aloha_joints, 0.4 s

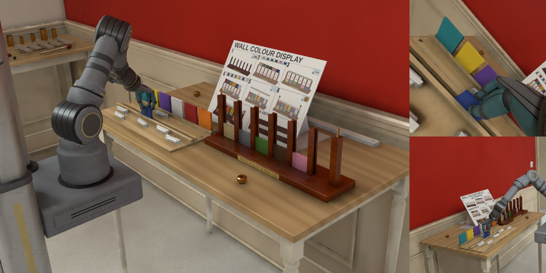R joints -16 39 38 99 -77 48 98, 459 321 825, 0 0 -100, 100 0 0, 4, tips 12 32 105, 18 48 106, 4 48 106. Torso joints 469. Base. Camera -407 -1139 1461, 56 72 -41, 78 -63 -5
[-0.277, 0.677, 0.671, 1.722, -1.348, 0.831, 1.715, 0.05, 0.012, 0.032, 0.105, 0.018, 0.048, 0.106, 0.004, 0.048, 0.106, 0.469, 0.000, 0.000, 0.000]

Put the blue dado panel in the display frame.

[-0.263, 0.652, 0.688, 1.717, -1.313, 0.842, 1.678, 0.00, 0.012, 0.042, 0.102, 0.017, 0.044, 0.105, 0.004, 0.045, 0.105, 0.469, 0.000, 0.000, 0.000]
